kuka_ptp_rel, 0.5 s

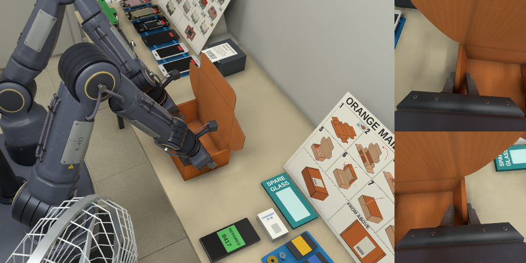R joints -41 41 -38 117 60 -1 -51, 516 -143 39, 54 1 -84, 2 -100 0, 29. L joints -12 41 14 114 -94 37 101, 510 65 42, 55 1 -84, 3 -100 1, 24. Torso joints 450. Base. Camera 149 -735 977, 31 57 -76, 90 -44 3

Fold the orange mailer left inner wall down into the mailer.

R: PTP_REL {A1 1.22, A2 -0.61, A3 -0.16, A4 -0.32, A5 -0.86, A6 0.55, A7 -0.55}
R: GRIP(0.0)
L: PTP_REL {A1 1.19, A2 -0.50, A3 -0.29, A4 -0.12, A5 -0.48, A6 -1.59, A7 -1.43}
L: GRIP(0.1)
